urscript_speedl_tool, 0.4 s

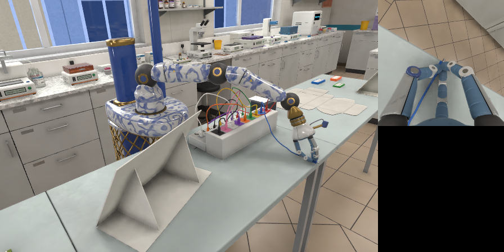R 491 572 865, 34 85 -41, -72 -5 -69, 2, tips 0 -6 143, 9 3 147, -7 9 147. Base. Camera 593, -2 42 91, 100 4 0

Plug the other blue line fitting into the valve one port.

speedl(in_tool([0.000, 0.000, 0.000, 0.00, 0.00, 0.00]), a=5)
rq_move(255)
set_thumb([0.000, -0.010, 0.016])
set_index([0.003, 0.014, 0.004])
set_middle([-0.010, 0.014, 0.010])
set_base([0.000, 0.000, 0.000])
